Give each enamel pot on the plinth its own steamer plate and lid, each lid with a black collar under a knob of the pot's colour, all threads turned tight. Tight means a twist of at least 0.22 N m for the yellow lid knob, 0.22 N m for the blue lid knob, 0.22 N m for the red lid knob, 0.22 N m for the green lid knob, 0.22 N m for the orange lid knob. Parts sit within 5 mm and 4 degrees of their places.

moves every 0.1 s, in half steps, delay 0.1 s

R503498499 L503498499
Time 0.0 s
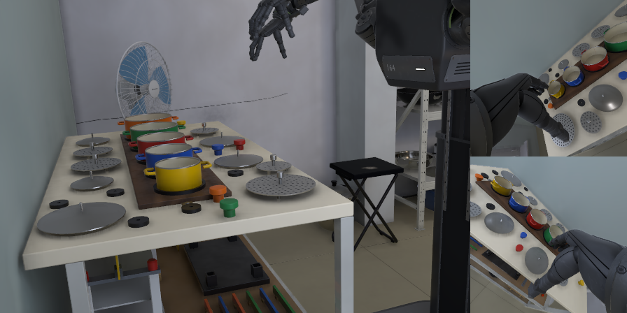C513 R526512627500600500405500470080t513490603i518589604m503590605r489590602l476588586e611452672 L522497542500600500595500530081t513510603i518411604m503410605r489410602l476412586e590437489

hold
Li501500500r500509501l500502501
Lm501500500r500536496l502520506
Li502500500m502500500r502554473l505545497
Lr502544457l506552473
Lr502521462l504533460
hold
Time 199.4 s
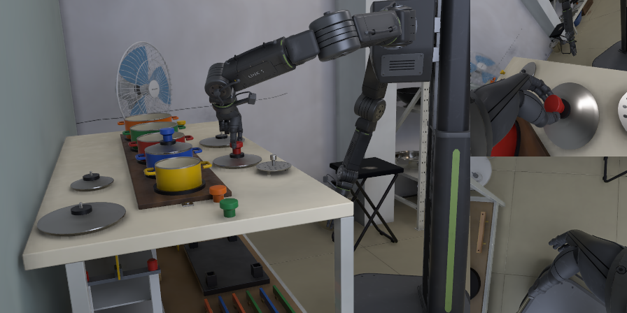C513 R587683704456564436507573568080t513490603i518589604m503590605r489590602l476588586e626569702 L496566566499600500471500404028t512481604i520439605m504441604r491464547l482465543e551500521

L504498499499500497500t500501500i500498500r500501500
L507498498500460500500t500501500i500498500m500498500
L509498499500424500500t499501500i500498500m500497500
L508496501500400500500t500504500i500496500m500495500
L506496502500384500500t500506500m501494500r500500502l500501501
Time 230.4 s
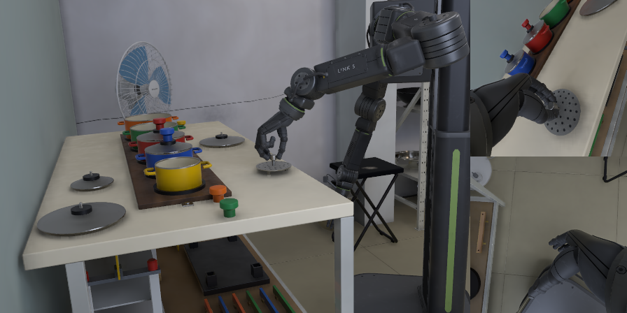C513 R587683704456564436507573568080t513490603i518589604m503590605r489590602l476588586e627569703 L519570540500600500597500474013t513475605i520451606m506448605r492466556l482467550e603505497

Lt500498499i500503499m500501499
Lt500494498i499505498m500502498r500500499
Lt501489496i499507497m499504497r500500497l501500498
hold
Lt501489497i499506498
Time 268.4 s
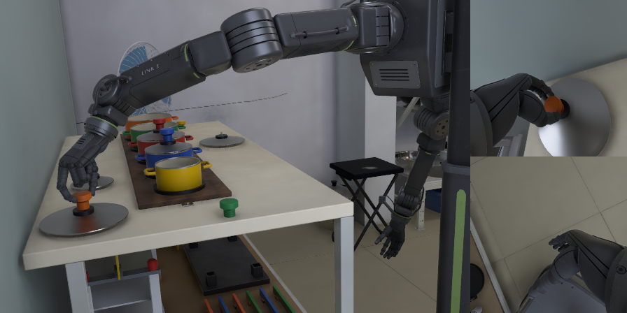C513 R617683634430563467540573555080t513490603i518589604m503590605r489590602l476588586e651568613 L420566469501600500573500568028t513481604i520441605m505441605r492466550l482466545e506500466

L502508501500606500500t501478494m500510497r500499498
L501510503500608500500l500499499
L501510503502608501500t502477493i498512497m500512496
L502508501502606501500
L501506498501596503500t503476492i499513497r499499499l500499499
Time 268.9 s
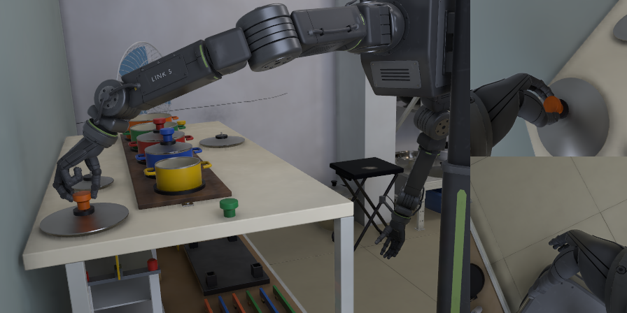C513 R617683634430563467540573555080t513490603i518589604m503590605r489590602l476588586e650568613 L421567470502600500600498498028t512481604i520441605m505440605r492465548l482465543e513499458

L500504500501584503500t503479494i499511498m500511497
L502500501501562503500t501491498i499505499m500505499l500501500
L502496501501538503500t499500500i499500500m500499500r501501501l500501501
L503498499500500500500t499501500i500499500
L504498499500466500500t499501500i500498500m500498500
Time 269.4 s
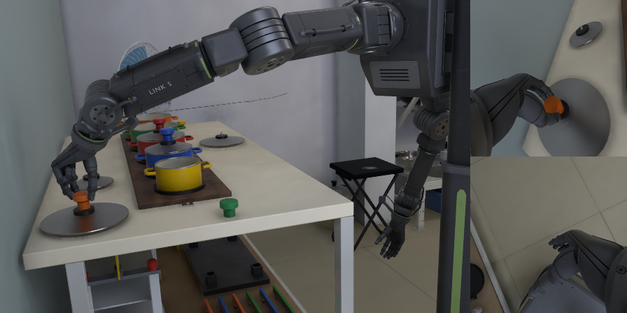C513 R617683634430564467540573555080t513490603i518589604m503590605r489590602l476588586e650569613 L420566469500600500588500452030t513483604i520440605m505440605r492465548l482466543e510500461

L504498499500434500500t499501500i500497500m500497500
L502496501500412500500t500504500i500495500m500495500
L500494500499400502500t500505500i500494500m500494500r499500503l500500501
L498492499499394504500t501504500i500497500m500496500r499501503l501501505
L498494499499392504500m500499500r500501503
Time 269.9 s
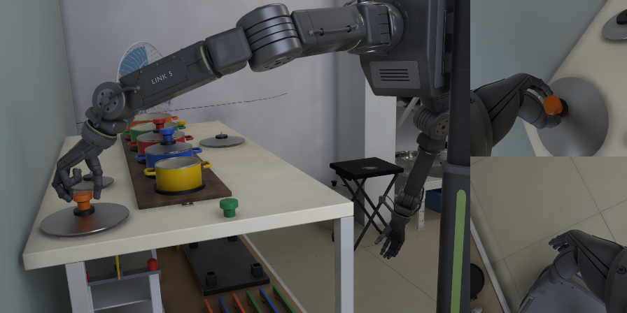C513 R617683634430564467540573555080t513490603i518589604m503590605r489590602l476588586e651569613 L421567469503600500600497503041t512487604i520433605m505433605r492466550l482466544e513499457

L499494497499390504500r500501503l500500503
L501496498497390503500l500500501
L501496496497390503500t500498500i500502500m500501501r500499503l500501502e452506559
Re498500499 L503496499497400501500t500495500i500505500m500506501
L504496499497412501500m500510500e452500566
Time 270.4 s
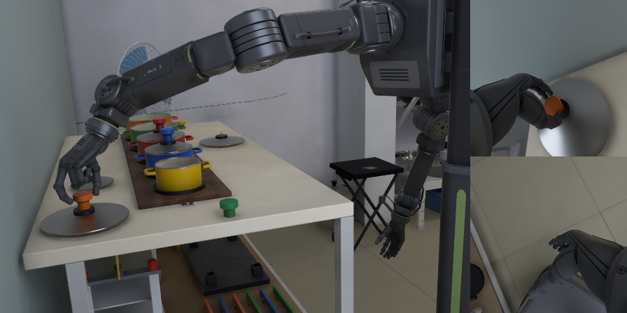C513 R617683634430563467540573555080t513490603i518589604m503590605r489590602l476588586e649569612 L420566469500600501564499576039t513486604i520435605m505434605r492466555l482467550e506500466

L506496502498438499500t500495500i500505500m500505500
Lt500501500i500505500m500505500
Li500505500m500501500
Lt501492498i499503499m500505498
Lt502481496i499506498m500508497r499500498l500500498
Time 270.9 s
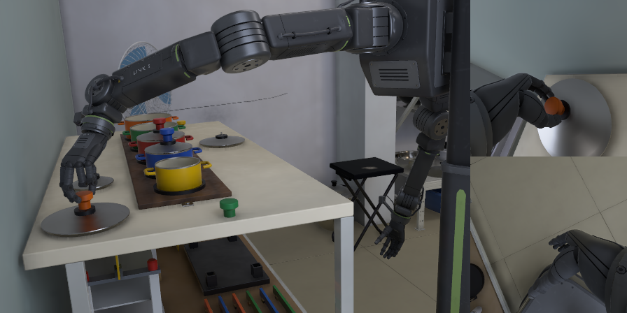C513 R617683634430564467540573555080t513490603i518589604m503590605r489590602l476588586e650569613 L421566469500600500542499591032t512486605i520441605m505441606r492466555l482468550e502500473

Lt503473492i498510497m499512495l501500498
Lt502476493r500500498
L503498499499508502500t502476493i499512497m499513495r500500498l501500498
L503500499499528502500i499513497r500500498
L503500499499554502500t501476493r500500498l500500498
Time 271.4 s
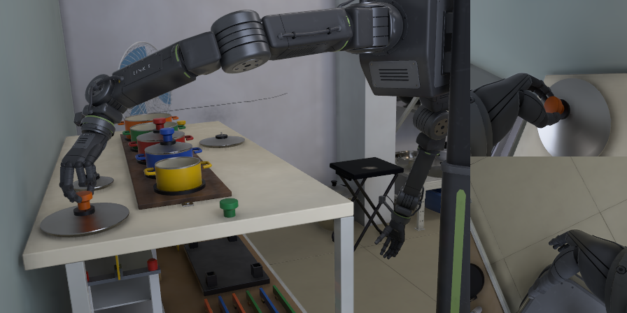C513 R617683634430564467540573555080t513490603i518589604m503590605r489590602l476588586e650569613 L421566469500600500544500590028t513482604i520441605m504442605r492466552l483467547e502500473

L503502499500578500500r500500498l500500498
L501504498500594500500
L501506498500604500500i499512497m501512496r500500498l500500498
L502508501500606500500
L502508501500608500500
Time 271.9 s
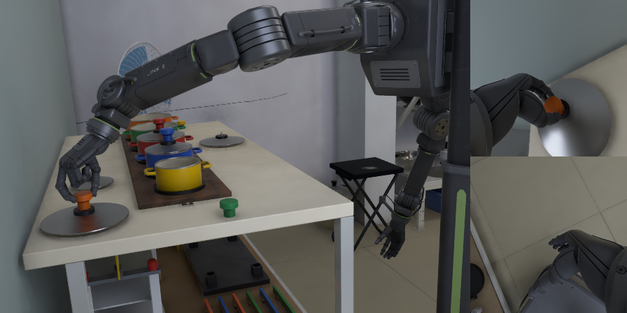C513 R617683634430563467540573555080t513490603i518589604m503590605r489590602l476588586e650568613 L420566469500600500587500550028t513482604i520442605m505442605r492466550l482467545e509499462

L502510501500608500500t500477494i498511497r500499498l500499499
L502510501500608500500
L503508499500602500500
L501506498499592502500t502479494r500499499l500499499
L501502498501574503500t501487497i499507499m500508498l500499500
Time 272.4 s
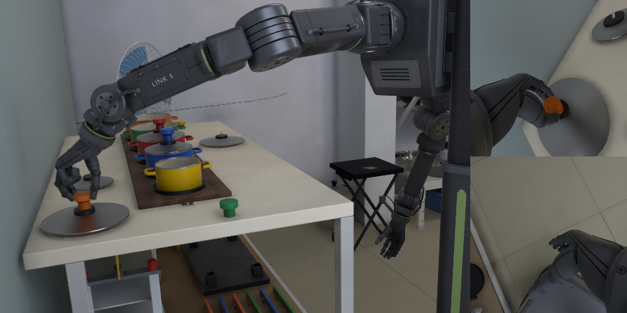C513 R617683634430563467540573555080t513490603i518589604m503590605r489590602l476588586e650569613 L421566470501600499596499471028t511482604i520441605m506441605r492465548l482466543e512499459

L503498499501550503500t500498500i500501500m500501500r500500501l500500501
L503496497502520501500t500501500i500499500m500499500r500501501l500501501
L505498498500484500500t499501500i500499500m500498500
L505498498500450500500t499501500i500498500m500498500
L504498499500422500500t499502500i500498500m500498500
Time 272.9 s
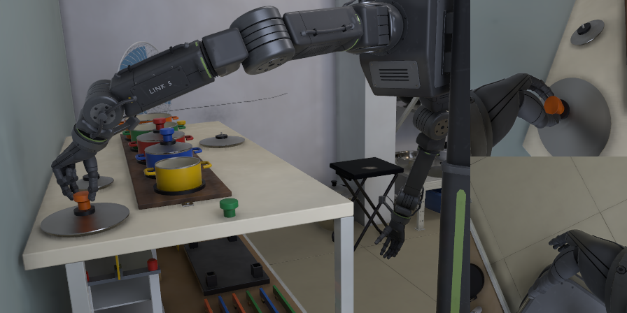C513 R617683634430564467540573555080t513490603i518589604m503590605r489590602l476588586e650569613 L421567469501600499591499458032t511484604i520439605m506439605r492466548l482467544e511500460

L502496501499404502500t500505500i500494500m500494500r500500502l501500501
L499494502501396504500t501504500m500494500r500500503l500500503
L497494501500392506500
L496494499498390506500m500499500
L499494497499390504500t501500500r500500502l500500502
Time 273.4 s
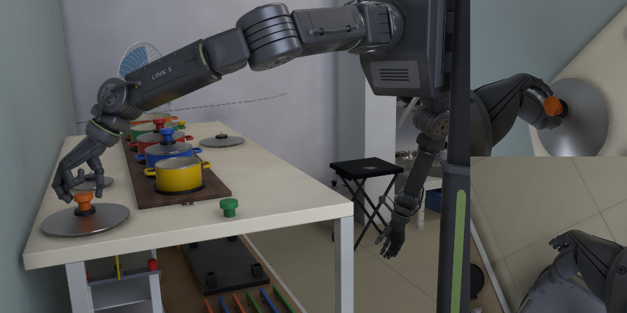C513 R617683634430564467540573555080t513490603i518589604m503590605r489590602l476588586e650569613 L421567469501600500597499525043t512488604i520433605m506432605r492466551l482467547e513499457

L501494496497390503500l500500502
L503496497497394501500t501495500i500504500m500504500r500500504l501500503e448504562
Re502500501 L504496499497404501500i500505500m500505500
L504496501497424501500t500495500i500505500m500505500
L504496501498452499500t500496500i500505500m500505500
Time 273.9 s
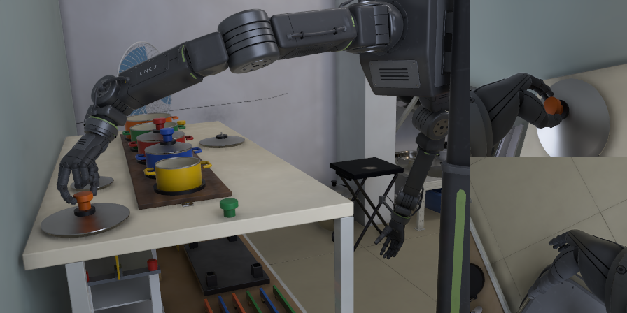C513 R617683634430564467540573555080t513490603i518589604m503590605r489590602l476588586e649569612 L421566469500600500554500584035t513485604i520437605m506437605r492466555l482467550e505500468

L504496499t500496500i500505500m500505500
L504496499500492500500t500496500m500501500
Lt501493499m499504499r500500499
Lt502483496i499506498m499508497r500500497l500500498
L502498501500502500500t503474492i498511497m499513495
